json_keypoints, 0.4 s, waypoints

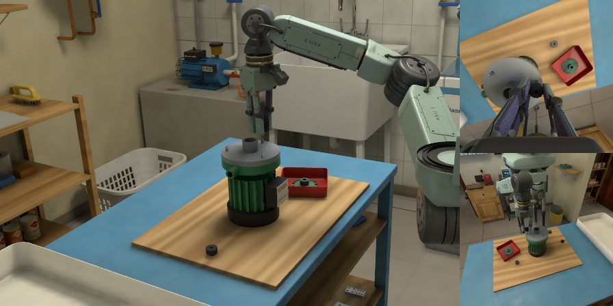R 687 -260 231, 0 0 -100, -43 -90 0, 24. Base. Camera 170 943 676, 42 -83 -37, -90 -43 -6
{"arm": {"points": [686.5, -259.1, 351.1, 696.0, -240.0, 231.0, 677.1, -279.2, 231.2]}, "base": [0.0, 0.0, 0.000]}

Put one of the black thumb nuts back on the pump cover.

{"arm": {"points": [687.8, -259.8, 346.0, 696.3, -242.9, 226.0, 680.1, -276.7, 226.0]}, "base": [-0.1, -0.2, 0.000]}
